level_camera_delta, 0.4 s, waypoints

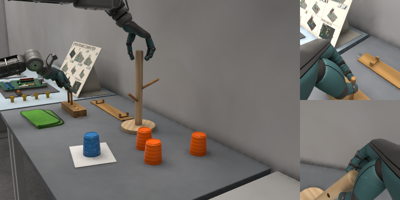R -37 167 1205, 0 100 1, 99 0 16, 39, tips 15 20 124, 21 74 125, 4 74 125, -12 74 121. L -366 356 1419, 57 82 4, 6 0 -100, 0, tips 15 -37 124, 16 -57 125, 6 -44 67, -10 -41 59. Base. Camera 1262, 1 27 96, 100 -2 0

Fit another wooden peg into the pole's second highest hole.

R499500500500500500495t500506500i500494500m500494500r500495500 L500496500t501492498i501506498m500499496r500499498 B500500500
